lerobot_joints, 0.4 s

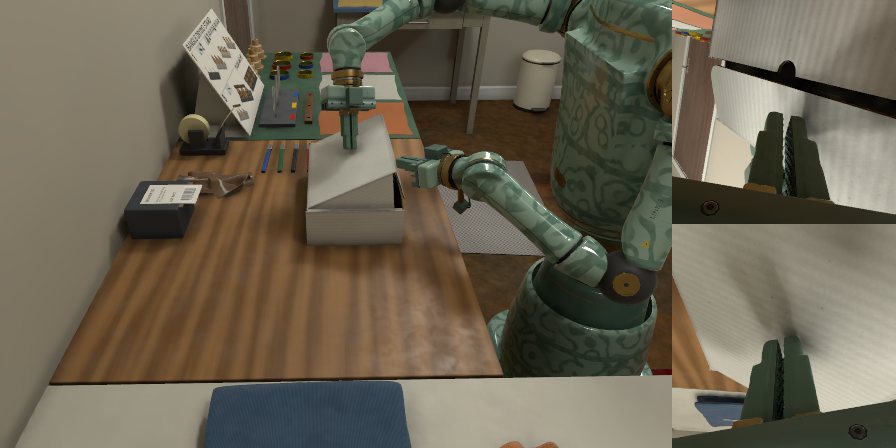R joints 111 14 -120 59 -56 68 76, 618 -33 149, -4 50 -87, -93 -32 -15, 3. L joints 20 19 -31 119 -154 48 -27, 503 6 124, 61 -75 -25, 77 63 0, 4. Torso joints 268. Base. Camera 646 996 648, 0 -82 -57, -100 0 0
{"right_j1.pos": 110.5, "right_j2.pos": 13.7, "right_j3.pos": -120.0, "right_j4.pos": 59.0, "right_j5.pos": -55.9, "right_j6.pos": 67.7, "right_j7.pos": 76.5, "right_grip.pos": 3, "left_j1.pos": 20.0, "left_j2.pos": 18.6, "left_j3.pos": -30.7, "left_j4.pos": 118.9, "left_j5.pos": -153.5, "left_j6.pos": 48.5, "left_j7.pos": -27.3, "left_grip.pos": 4, "t1.pos": 268.4, "forward.pos": 0.0, "left.pos": 0.0, "turn_left.pos": 0.0}

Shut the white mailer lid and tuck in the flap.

{"right_j1.pos": 110.4, "right_j2.pos": 13.7, "right_j3.pos": -120.0, "right_j4.pos": 59.2, "right_j5.pos": -55.8, "right_j6.pos": 67.6, "right_j7.pos": 76.7, "right_grip.pos": 6, "left_j1.pos": 21.0, "left_j2.pos": 18.3, "left_j3.pos": -30.8, "left_j4.pos": 117.2, "left_j5.pos": -152.5, "left_j6.pos": 47.6, "left_j7.pos": -27.9, "left_grip.pos": 7, "t1.pos": 268.3, "forward.pos": 0.1, "left.pos": 0.0, "turn_left.pos": 0.0}
